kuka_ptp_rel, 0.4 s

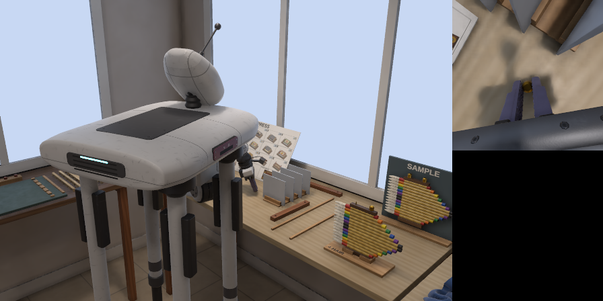R joints -61 73 79 95 96 85 33, 794 64 806, 15 -31 -94, -90 -43 0, 15. Torso joints 574. Base. Camera -920 -713 1665, 83 45 -33, 48 -88 -1

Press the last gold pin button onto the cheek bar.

PTP_REL {A1 1.68, A2 7.41, A3 -6.58, A4 1.09, A5 -7.22, A6 5.64, A7 -4.31}
GRIP(0.0)
